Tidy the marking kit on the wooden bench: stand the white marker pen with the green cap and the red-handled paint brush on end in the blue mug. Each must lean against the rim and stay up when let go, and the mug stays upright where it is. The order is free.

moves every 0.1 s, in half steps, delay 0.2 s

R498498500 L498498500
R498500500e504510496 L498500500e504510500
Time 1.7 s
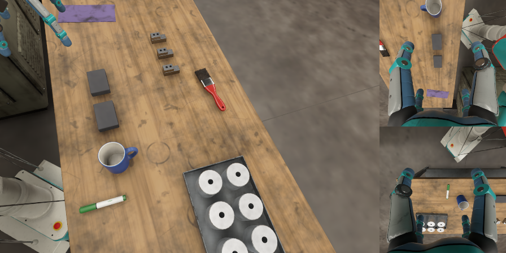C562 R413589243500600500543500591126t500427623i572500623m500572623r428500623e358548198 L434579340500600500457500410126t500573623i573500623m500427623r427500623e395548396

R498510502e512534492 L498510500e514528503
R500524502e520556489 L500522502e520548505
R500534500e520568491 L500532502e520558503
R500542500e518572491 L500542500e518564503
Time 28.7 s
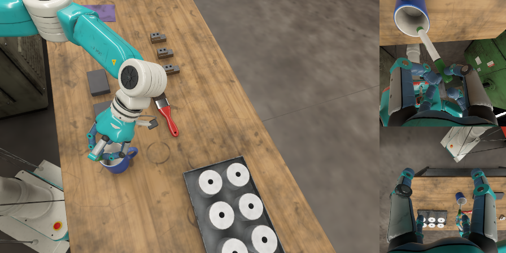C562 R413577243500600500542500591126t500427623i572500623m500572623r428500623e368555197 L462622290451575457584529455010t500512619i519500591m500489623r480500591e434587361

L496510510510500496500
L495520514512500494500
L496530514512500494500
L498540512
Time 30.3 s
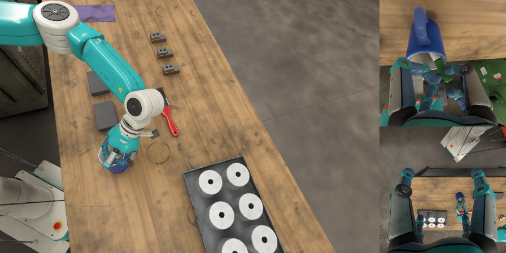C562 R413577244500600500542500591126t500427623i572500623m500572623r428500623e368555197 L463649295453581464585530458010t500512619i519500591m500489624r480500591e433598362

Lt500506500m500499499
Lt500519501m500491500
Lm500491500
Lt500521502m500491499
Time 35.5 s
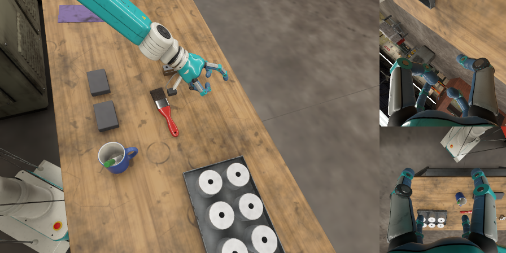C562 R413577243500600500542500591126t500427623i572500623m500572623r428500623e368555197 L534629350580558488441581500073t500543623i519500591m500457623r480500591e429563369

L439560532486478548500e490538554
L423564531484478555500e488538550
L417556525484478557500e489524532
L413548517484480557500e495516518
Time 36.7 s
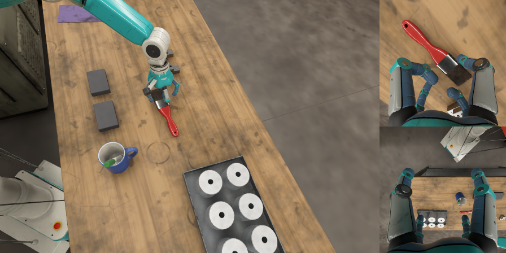C562 R413577244500600500542500591126t500427623i572500623m500572623r428500623e368555197 L495665359509598485407503464073t500543623i519500591m500457623r480500591e427579381

hold
L498498500
hold
hold
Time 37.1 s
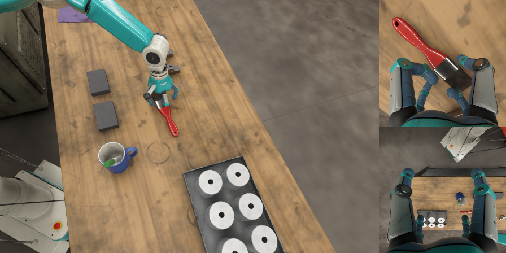C562 R413577244500600500542500591126t500427623i572500623m500572623r428500623e368555197 L495669359509598485407503464073t500543623i519500591m500457623r480500591e428581380

hold
hold
L498500498
L500504496500498500500
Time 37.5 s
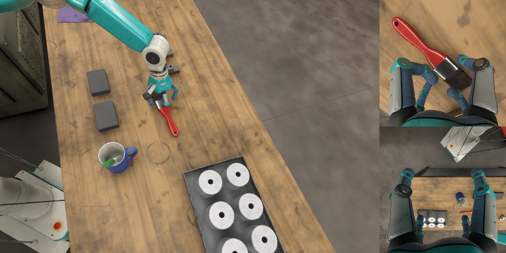C562 R413577244500600500542500591126t500427623i572500623m500572623r428500623e368555197 L495669359509598485407503464073t500543623i519500591m500457623r480500591e428581380

L500506496
L500506498500496500500
L500508498
L498508498500498500500
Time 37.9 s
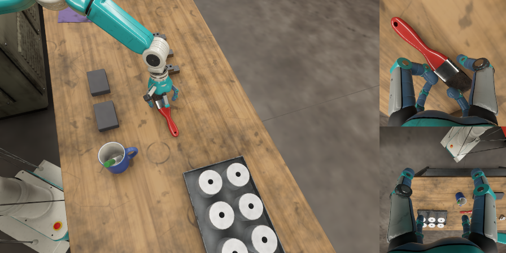C562 R413577244500600500542500591126t500427623i572500623m500572623r428500623e368555197 L496670358509598485407503462073t500543623i519500591m500457623r480500591e428583379

L498506498500498500500
L500506500
L500508500
L498508500e504502492
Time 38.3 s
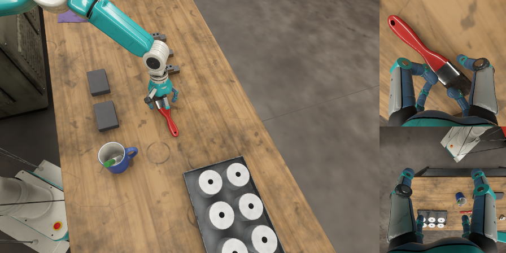C562 R413577244500600500542500591126t500427623i572500623m500572623r428500623e368555197 L496673358509598485408503461073t500543623i519500591m500457623r480500591e429584378

L498508502
L498506500
L498506500
L498506500
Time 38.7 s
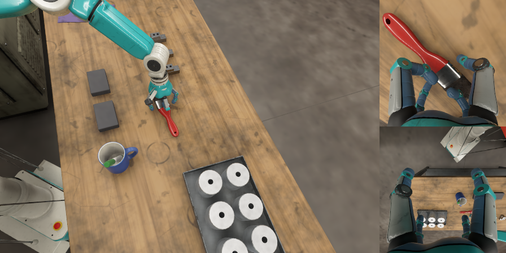C562 R413577243500600500542500591126t500427623i572500623m500572623r428500623e368555197 L496675358509598485408502461073t500543623i519500591m500457623r480500591e429585377

L498506502
L498506502
L498498500
hold
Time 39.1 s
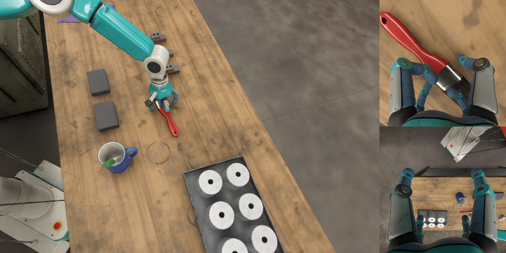C562 R413577243500600500542500591126t500427623i572500623m500572623r428500623e368555197 L496676358509598485408502461073t500543623i519500591m500457623r480500591e429586377

Lt500501499
L498496502
hold
hold
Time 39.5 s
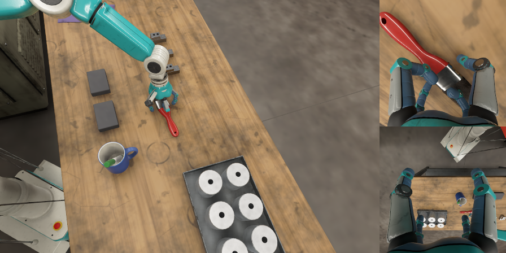C562 R413577244500600500542500591126t500427623i572500623m500572623r428500623e368555197 L496676358509598485408502461073t500543623i519500591m500457623r480500591e429586377

Lt500495501m500507500
Lt500485501m500512501
Lm500512501
Lt500490500m500512501
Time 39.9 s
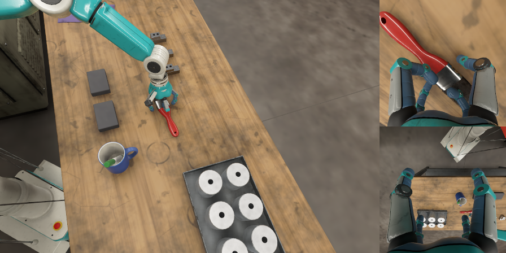C562 R413577244500600500542500591126t500427623i572500623m500572623r428500623e368555197 L496676358509598485408503461062t500538623i519500591m500462624r480500591e429586377

Lt500493499m500513499
Lm500514498
Lt500494499m500515497
Lt500492498
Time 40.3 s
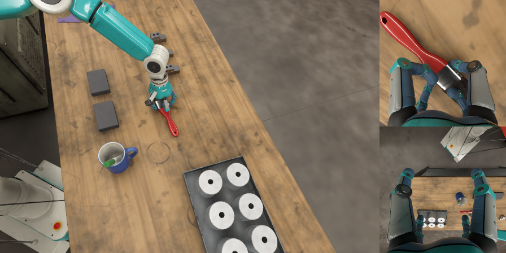C562 R413577244500600500542500591126t500427623i572500623m500572623r428500623e368555197 L496676358509598485408503461047t500530624i519500591m500470625r480500591e429586377

Lt500490496
Lt500487495
Lt500486493
hold
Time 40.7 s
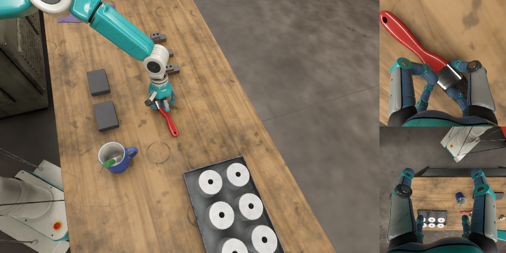C562 R413577244500600500542500591126t500427623i572500623m500572623r428500623e368555197 L496676358509598485408503461046t500530623i519500591m500470626r480500591e429586377

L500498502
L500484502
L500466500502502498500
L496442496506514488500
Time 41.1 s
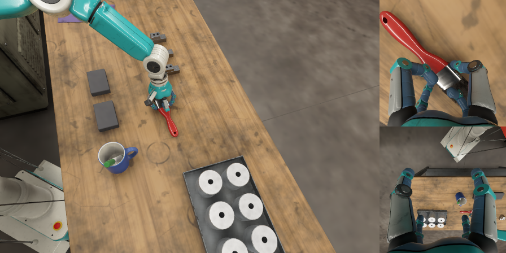C562 R413577244500600500542500591126t500427623i572500623m500572623r428500623e368555197 L496675358509598485408503461046t500527622i519500591m500468626r480500591e429585377

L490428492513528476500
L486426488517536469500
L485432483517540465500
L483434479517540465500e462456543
